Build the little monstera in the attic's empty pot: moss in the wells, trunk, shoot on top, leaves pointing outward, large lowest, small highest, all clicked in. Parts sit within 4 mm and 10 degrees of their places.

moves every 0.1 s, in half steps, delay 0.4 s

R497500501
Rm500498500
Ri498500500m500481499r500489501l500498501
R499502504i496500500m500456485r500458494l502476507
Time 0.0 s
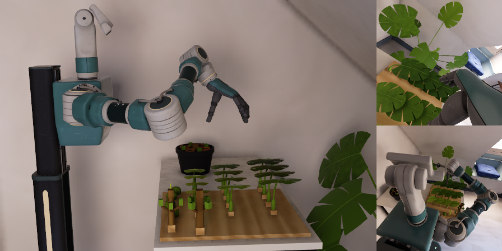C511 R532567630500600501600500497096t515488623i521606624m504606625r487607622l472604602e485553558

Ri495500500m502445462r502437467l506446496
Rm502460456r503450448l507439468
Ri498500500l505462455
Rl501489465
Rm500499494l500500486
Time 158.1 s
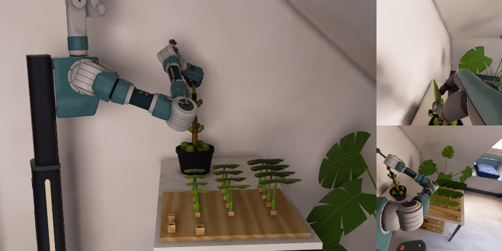C511 R506551759497573568600499505001t514535623i516559626m506545563r490543555l478542551e494568660

Rt500494500i499505499m500500502r500499501l500499501
Rt501492500i500508499r500499502l500500503
Rt501494501i500507500m500499507r500498506l500499504
Ri500503500m500499504r500499504l501497504
Rm500499507r500498506l501498505
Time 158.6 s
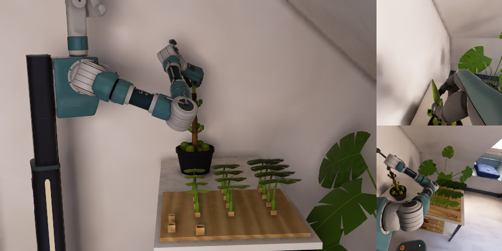C511 R506552759497573568600499505006t514533623i515562625m506545563r490543555l478542551e494568660

Rm500500505r500499505
Rm500500505
Rl500500502
Rr500500501
R497498497t500499500
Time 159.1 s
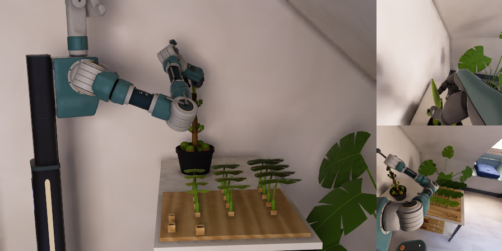C511 R506552759497574568600500505016t515526624i515569625m507543571r490540563l479539557e494568660

R498490482
R499482468
R499474455t500499500
R499474451t500501500
R500484441502496501500t500505499i500497499l500500499e498496442
R502500430506492502500t500501500i500499500l501500500
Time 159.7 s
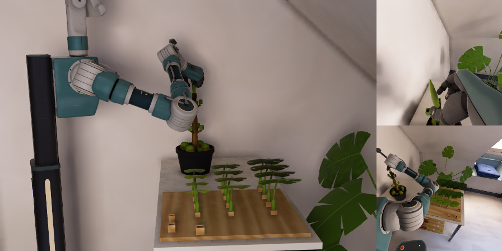C511 R506551756497574568600500505016t515525624i515569625m507543574r490540566l478539560e494568659

R503524416510488502500t500504500i500497500l501500499
R505544406512484502500t501508499i501493499m500500497r500500498l500500498
R502556401514482503500t500498500i500501500m499500500r500500501l500500501
R500560402516482504500m500500501r500500501l500500501
R495564404516484504500m500500502
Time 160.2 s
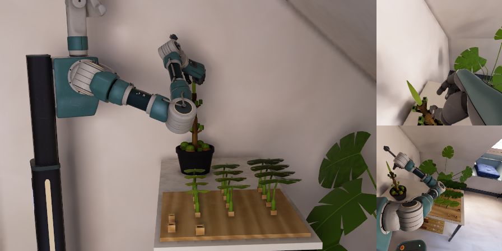C511 R508548739493571570600500509013t515527624i515568625m507543574r490540566l479539559e491570640

R490564405516488504500
R487560414514492503500e390462377
R484554426511494504500e404436395
R484548434509496503500e416428414
R483544441508500503500e424452440
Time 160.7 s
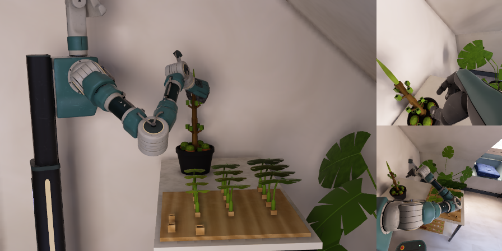C511 R508562715482562576597501523015t515526624i515568625m506543574r490540566l479539560e472577609

R481542446508500503500e422504467
R479544446508502503500e410552490
R474552431508504503500e385572500
R466560417508508503500
R460566411508510503500
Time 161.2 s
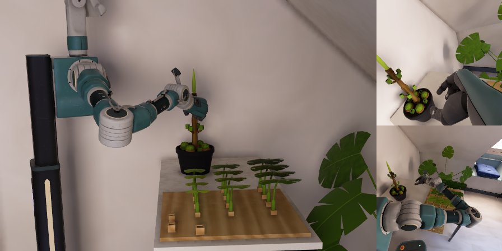C511 R504574695478554581596500526015t515526624i515568625m506543574r490540566l479539560e444565583

R458566412506512502500
R457564414506514502500
R457564414506516502500
R457564414504516499500
R458566412503518499500
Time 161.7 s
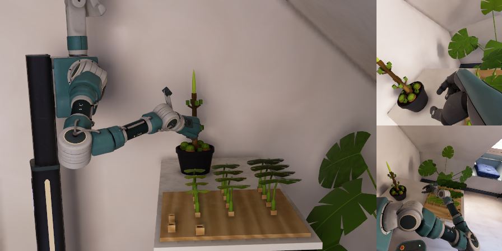C511 R497587677482548586598501520015t515526624i515568625m506543574r490540566l479539560e417579584

R461566413504518501500
R465566415504518501500
R470566412502518501500
R475566412500520500500
R485566412500518500500
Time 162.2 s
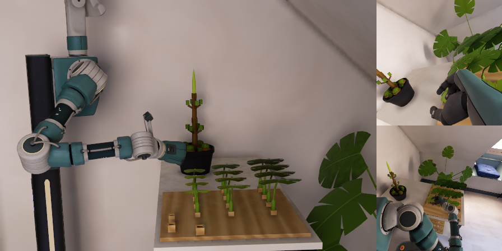C511 R486604653496544590600501504015t515526624i515568625m506543574r490540566l479539560e385586596

R497564414499516502500
R514558420497514501500
R528548429496510501500e535514487
R537536445496506501500e542508477
R539526457495504502500e543506475
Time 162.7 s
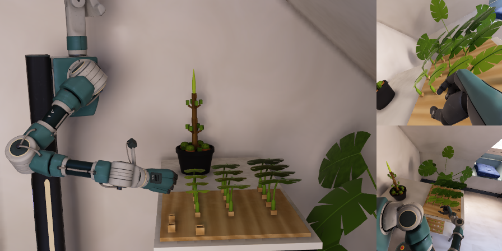C511 R481620629511542590599501487015t515526624i515568625m506543574r490540566l479539560e372589607

R543518465493502502500
R548512467491502501500
R551510470490500503500
R553506472490500503500
R551502478493498502500
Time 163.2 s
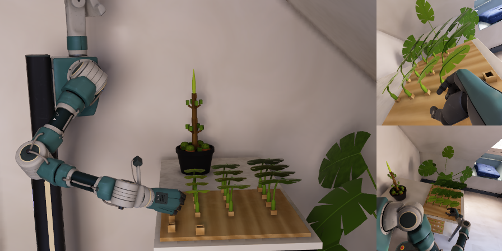C511 R489630613517545588598502481015t515526624i515568625m506543574r490540566l479539560e381593605

R542500484493498502500
R525500490
hold
hold
hold
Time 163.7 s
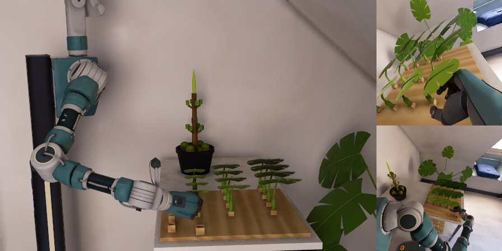C511 R502632606515551585598502481015t515526624i515568625m506543574r490540566l479539560e395594598

R499502502
hold
R501502503
hold
R501502503
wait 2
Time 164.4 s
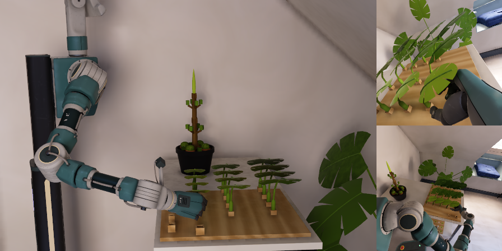C511 R504632605515552584598502481015t515526624i515568625m506543574r490540566l479539560e398593597

R502506518498500499500
R504512531
R505514540
R505514538498500499500
R506514536499500497500
R504512529
R502506518
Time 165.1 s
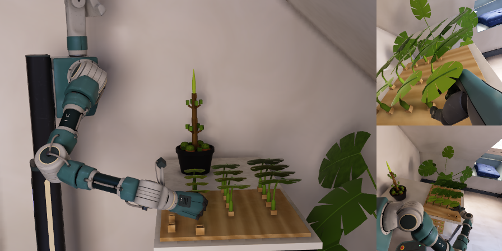C511 R505633608515553584598502481015t515526624i515568625m506543574r490540566l479539560e398594598

hold
hold
Rt500502500i499499500
Rt500505500i499497500
hold
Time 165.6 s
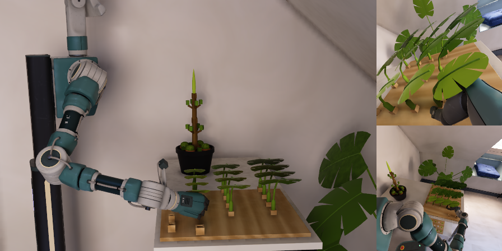C511 R506636615515553583598501481015t515526624i515568625m506543574r490540566l479539560e397597601

Rt500504500i500496500
Rt500503500i500496500
Rt500503500
Rt500503500i500496500
Rt500503500i500496500
Rt500503500i500496500
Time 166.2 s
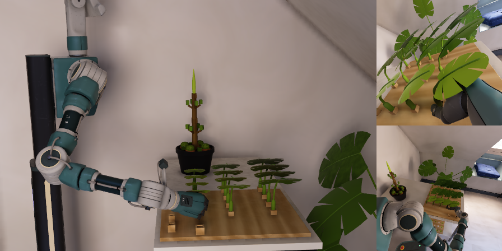C511 R506636615515553583598501481009t515530624i515566625m506543574r490540566l479539560e397596601

Rt500503500i500496500
Rt500502499i500497499
Rt501508497i502491497m500500498r500500498l500500498
Rt502514495i503486495m500500497r500500497
Rt502516494i503485494m500500497l501500497
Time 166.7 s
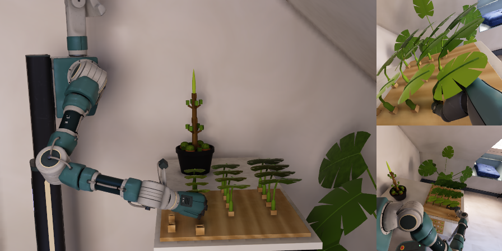C511 R506636615515553583598501481003t515534624i515560626m506543574r490540566l479539560e397596601

Ri502485494m500500497r500500497
R500494500502500501500m500500497r500500497l501501497
R501488498506500500500m500500497
R501488498509500499500m500500497r500500497l500500498
R501492498511500500500m500500497l500500498
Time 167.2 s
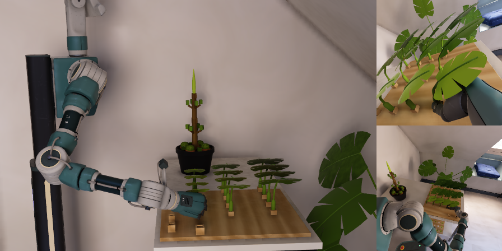C511 R506636615515553583598501481000t515536623i517558625m506543571r491540563l479539557e397597601

Rm500500497r499500497l500500498
hold
Rm500500497r500501498l500501498
hold
R499500502
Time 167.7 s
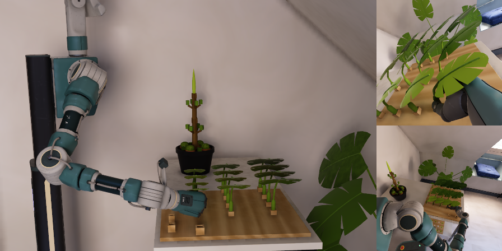C511 R506634615515548587598502482000t515537623i516558625m507544567r491540559l479540554e398597601

R498496499504500499500m500501499r499501499l500501499
R499492496506500500500
R500490489e505492491
R501488481502500501500r500502500e505488487
R497490473e505490487
R490492469e501492492
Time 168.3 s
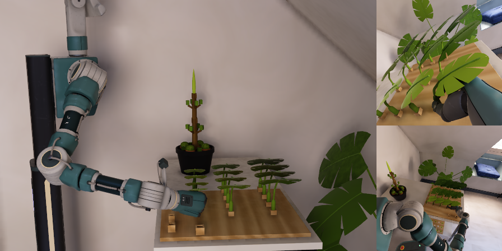C511 R506633615515546587598502482000t515537623i516558625m507544563r490541557l479541551e398597601

R471484474e481488495
R448472485501498498500e458484498
R430458506503496499500e435478502
R425450526503494499500
R437446545503492499500
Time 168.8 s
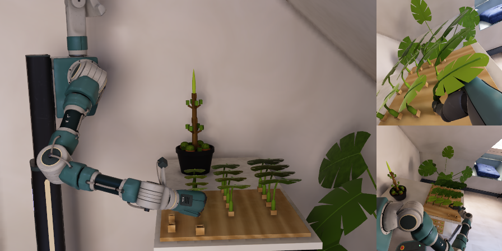C511 R506630609515544588598503482000t515537623i516558625m507545563r490543556l478542551e399595599

R453446558503490499500
R471446573503488499500
R486446584503486499500
R500446594500486500500e497482486
R511448598500486500500e512484479
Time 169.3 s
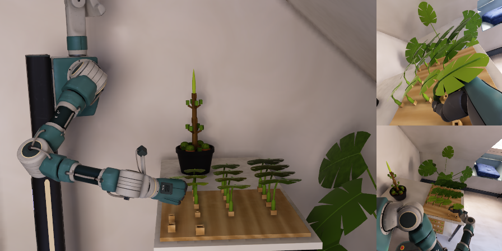C511 R489619612512543589599502485000t515537623i516558625m507545563r490543556l478542551e383589600

R519452601503486499500e529488474
R525456601503486499500
R529458600500486500500
R531458601500486500500
R531458601500486500500
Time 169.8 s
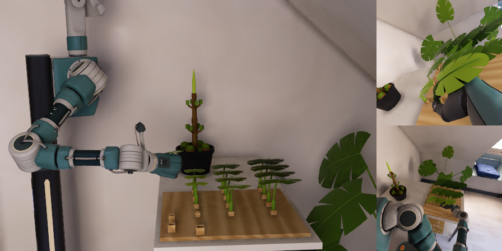C511 R486605633502543590600502497000t515537623i516558625m507545563r490543556l478542551e379585598

R530460598498486499500
R530460598498488499500
R531462601499490497500
R531460603499492497500e624456471
R528460599496492499500e630444477
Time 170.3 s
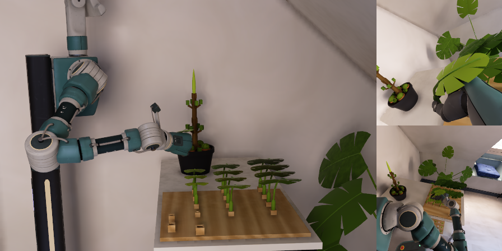C511 R493593659490542590599502510000t515537623i516558625m507545563r490543556l478542551e395583589

R523466587e619446490
R519470577496498499500e605448498
R515472569496498499500e591474514
R515472569e572534541
R516472574496500499500e562584569
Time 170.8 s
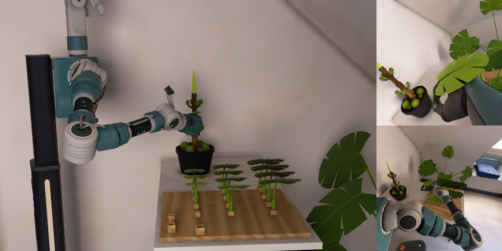C511 R501581688481544588598501521000t515537623i516558625m507545563r490543556l478542551e431570581

R513468581496500499500e568588587
R513462592494502498500e583568600
R512458600492502497500e591552612
R509456603491504497500e594536622
R507456603491506497500
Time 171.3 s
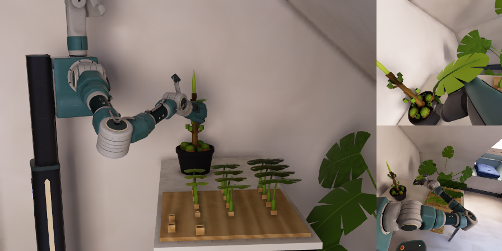C511 R505574706480547586598501522000t515537623i516558625m507545563r490543556l478542551e451579594

R505458602492508497500
R502462594492508497500
R500468581492508497500
R500474564494506498500
R499480551497504497500
